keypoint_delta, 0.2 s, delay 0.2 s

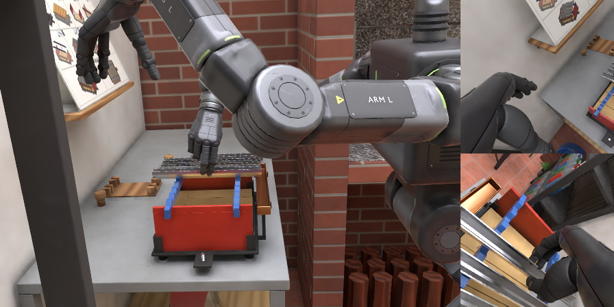R -74 370 1017, -21 97 7, -5 6 -100, 16, tips 13 29 124, 23 60 125, 7 60 125, -10 43 56, -22 42 51. L -181 96 750, 12 98 16, 89 -3 -46, 96, tips 15 12 123, 21 -106 124, 4 -106 125, -13 -107 122, -28 -104 102. Base. Camera 1364, -1 31 95, 100 5 0

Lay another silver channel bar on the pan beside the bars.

R499516501501501486501499515t504530488i498485494m499486493r500500500l501499501 L500500501500500499500500499 B500500500
